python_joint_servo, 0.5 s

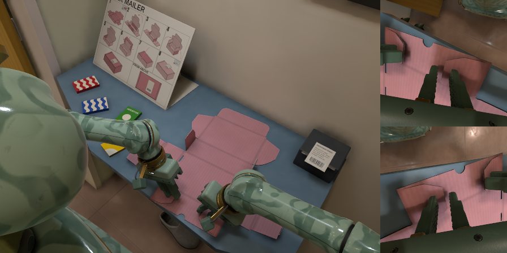R joints 86 37 -107 114 95 -56 90, 388 -58 29, -1 42 -91, -2 91 42, 19. L joints 58 36 -73 114 92 -85 98, 386 46 29, 0 -42 -91, -3 91 -42, 20. Torso joints 369. Base. Camera 49 -194 761, 58 34 -74, 53 -85 3
right.servo_j([1.503, 0.654, -1.868, 1.983, 1.652, -0.981, 1.573])
right.gripper.move(0.019)
left.servo_j([1.009, 0.621, -1.281, 1.988, 1.604, -1.489, 1.710])
left.gripper.move(0.020)
torso.move(0.369)
base.move(0.000, 0.000, 0.000)

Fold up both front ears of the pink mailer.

right.servo_j([1.741, 0.596, -1.894, 2.038, 1.881, -1.239, 1.744])
right.gripper.move(0.030)
left.servo_j([1.286, 0.581, -1.368, 2.033, 1.869, -1.761, 1.973])
left.gripper.move(0.030)
